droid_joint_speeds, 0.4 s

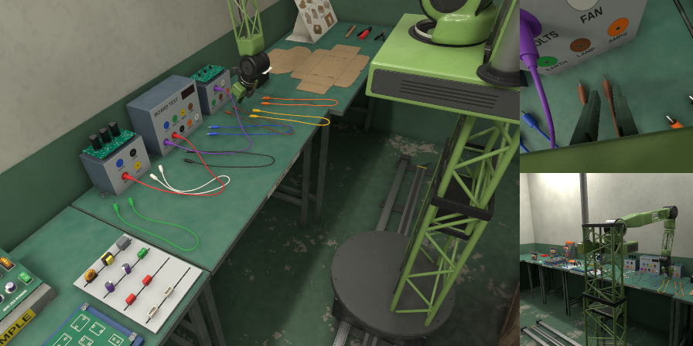R joints 13 76 115 -3 -41 -1, 802 -165 27, 49 -8 -87, -16 -99 0, 22. Torso joints 979. Base. Camera 37 951 790, 39 -65 -65, -88 -48 -5

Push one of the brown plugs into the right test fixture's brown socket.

[-0.01, 0.08, -0.09, 0.04, 0.02, -0.01, 0.84, 0.001, 0.000, 0.000, 0.000]
